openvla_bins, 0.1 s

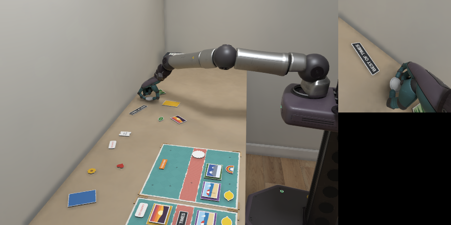R -105 -66 1598, 2 89 45, -97 -8 21, 23, tips 17 20 107, 17 72 108, 6 44 65, -10 42 58, -22 41 53. Base. Camera 1439, -2 -90 -45

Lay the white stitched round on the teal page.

128 128 128 128 128 128 21 128 128 128 128 128 128 128 128 128 128 128 128 128 128 128 128 128 128
